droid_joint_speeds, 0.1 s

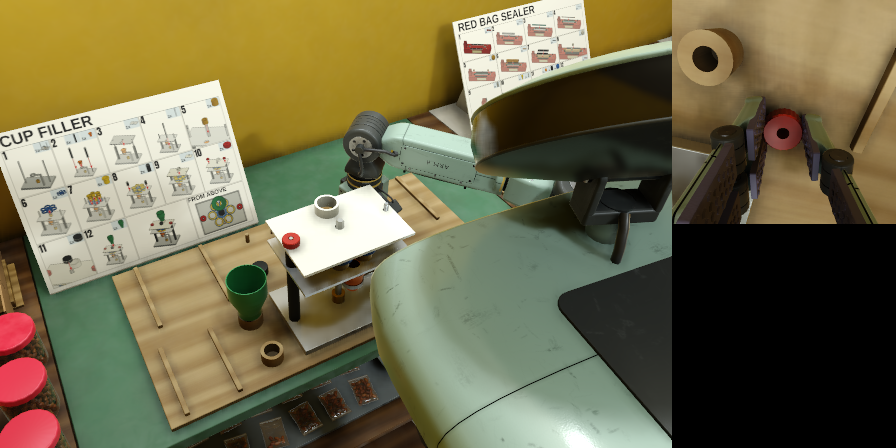R joints 61 92 -86 110 -86 94 -153, 694 -50 31, 0 0 -100, 38 -93 0, 25. Torso joints 617. Base. Camera -91 338 864, 68 -29 -67, -38 -93 2

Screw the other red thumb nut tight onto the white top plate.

[-0.01, 0.17, 0.22, -0.05, 0.23, 0.15, -0.01, 1.00, -0.001, 0.000, 0.000, 0.00]
